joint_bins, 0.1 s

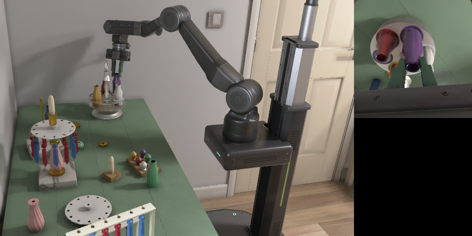R joints 50 60 37 14 87 -109, 496 -527 196, 14 22 -97, -85 53 0, 23. Torso joints 449. Base. Camera 785 1353 867, -28 -86 -43, -96 29 6

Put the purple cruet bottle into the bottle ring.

128 130 129 128 125 127 0 128 128 128 128
